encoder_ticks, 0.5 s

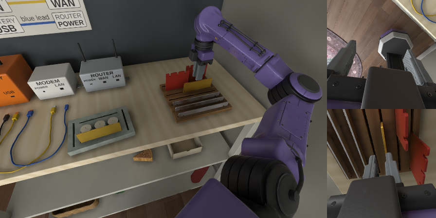R joints 132 85 65 88 -34 -137 -11, 436 -545 104, 0 1 -100, 91 -40 -1, 18. L joints 157 32 33 76 2 -120 59, 511 297 264, 0 0 -100, 0 -100 0, 94. Torso joints 629. Base. Head -42 46. Camera 110 -54 486, 52 -47 -72, -67 -74 0
3551,3014,2793,3048,1659,484,1922,18,3833,2410,2420,2913,2072,686,2725,94,629,0,0,2048,1570,2571

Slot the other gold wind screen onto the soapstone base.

3537,3033,2785,3003,1599,521,1833,18,3833,2409,2420,2913,2072,685,2725,94,629,0,0,2048,1571,2571
